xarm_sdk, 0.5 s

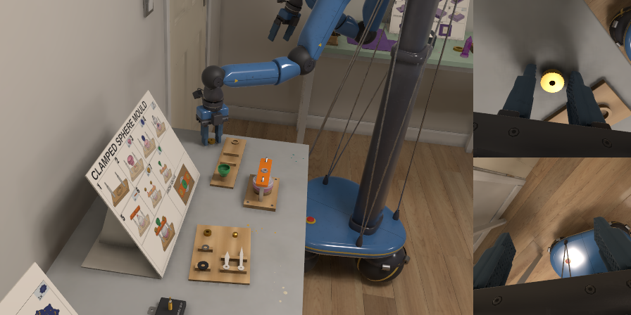R 442 -54 973, 28 13 -95, -20 -96 -19, 94. L 313 607 815, 0 0 -100, -50 -87 0, 38. Base. Camera -470 1726 1623, 44 -72 -54, -83 -55 6
right.set_servo_cartesian([442.0, -54.3, 973.1, -168.9, -14.2, -14.4])
right.set_gripper_position(850)
left.set_servo_cartesian([312.8, 607.3, 815.2, 179.8, 0.0, -29.7])
left.set_gripper_position(345)
base.move(0.0, 0.0, 0.0)

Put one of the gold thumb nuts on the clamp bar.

right.set_servo_cartesian([442.0, -54.4, 973.1, -168.9, -14.2, -14.4])
left.set_servo_cartesian([312.3, 606.7, 815.7, 179.8, 0.0, -29.7])
left.set_gripper_position(273)
base.move(0.1, 0.0, 0.0)
